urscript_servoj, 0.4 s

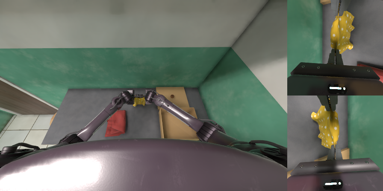R joints 24 18 -54 80 -12 -57 -24, 552 -30 145, 52 8 -85, 85 1 52, 2. L joints 12 19 -38 86 -12 -54 -39, 550 88 145, 52 -11 -85, -85 0 -52, 2. Torso joints 940. Base. Head 0 58. Camera 125 0 856, 53 0 -85, 0 -100 0
servoj([0.4156, 0.3092, -0.9491, 1.4015, -0.2014, -0.9990, -0.4218]) # right
rq_move(250) # right
servoj([0.2129, 0.3331, -0.6567, 1.4962, -0.2050, -0.9452, -0.6721]) # left
rq_move(250) # left
set_torso([0.940])
set_base([0.000, 0.000, 0.0000])
set_head([0.0003, 1.0126])

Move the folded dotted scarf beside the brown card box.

servoj([0.3523, 0.3723, -1.0283, 1.4963, -0.1177, -1.0168, -0.4008]) # right
rq_move(254) # right
servoj([0.1259, 0.3982, -0.7160, 1.5886, -0.1289, -0.9437, -0.6575]) # left
rq_move(253) # left
set_base([0.000, 0.000, -0.0001])
